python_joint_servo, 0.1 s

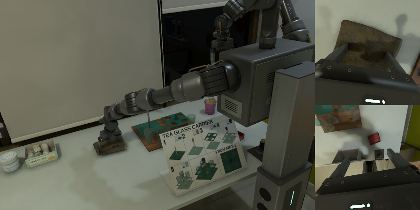R joints 151 7 -123 122 -38 40 -154, 380 -72 490, 0 0 -100, 0 -100 0, 110. L joints 64 36 -101 30 -33 10 -85, 675 536 37, 42 2 -91, 4 -100 0, 110. Torso joints 819. Base. Camera -620 858 913, 79 -41 -44, -49 -87 -7
right.servo_j([2.636, 0.130, -2.147, 2.129, -0.660, 0.703, -2.694])
right.gripper.move(0.110)
left.servo_j([1.118, 0.631, -1.755, 0.515, -0.579, 0.166, -1.479])
left.gripper.move(0.110)
torso.move(0.819)
base.move(0.000, 0.000, 0.000)

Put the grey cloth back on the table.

right.servo_j([2.637, 0.129, -2.145, 2.130, -0.660, 0.703, -2.691])
left.servo_j([1.146, 0.696, -1.730, 0.653, -0.608, 0.091, -1.464])
